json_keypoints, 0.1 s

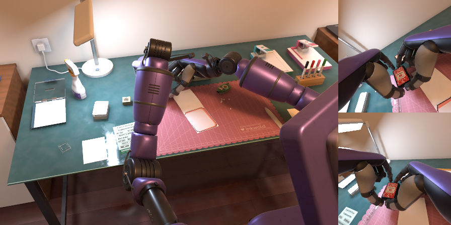R 1053 259 66, -11 76 -64, 99 15 0, 60, tips 26 23 218, 27 140 219, 11 77 111, -17 73 99, -38 73 89. L 1047 301 72, 0 -4 -100, -99 -16 0, 68, tips 26 -17 218, 26 -145 220, 11 -78 112, -17 -75 100, -39 -74 90. Camera -71 474 967, 72 -15 -68, -21 -98 -1
{"right": {"points": [1066.7, 168.4, 143.1, 1013.6, 253.4, 66.0, 1092.3, 265.2, 66.0], "thumb": [26.3, 22.9, 217.5], "index": [26.6, 140.0, 219.5], "middle": [11.0, 77.4, 110.6], "ring": [-17.2, 72.7, 98.7], "little": [-38.3, 73.0, 89.2]}, "left": {"points": [1046.3, 305.3, 192.1, 1003.3, 294.0, 72.2, 1090.4, 307.9, 72.1], "thumb": [26.3, -17.3, 218.0], "index": [25.9, -145.3, 219.5], "middle": [11.2, -78.1, 111.8], "ring": [-17.3, -75.1, 99.6], "little": [-38.8, -73.6, 90.0]}}

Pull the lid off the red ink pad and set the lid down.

{"right": {"points": [1066.7, 168.4, 143.5, 1020.9, 254.6, 66.5, 1085.2, 264.2, 66.5], "thumb": [26.8, 41.7, 215.7], "index": [27.5, 120.3, 217.6], "middle": [11.0, 79.4, 109.7], "ring": [-18.2, 75.7, 97.7], "little": [-37.6, 73.2, 88.8]}, "left": {"points": [1046.3, 305.1, 192.0, 1003.3, 293.9, 72.1, 1090.3, 307.7, 72.0], "thumb": [26.3, -17.6, 218.0], "index": [25.9, -145.8, 219.5], "middle": [11.2, -77.1, 121.8], "ring": [-17.3, -73.1, 105.6], "little": [-36.8, -67.6, 98.0]}}
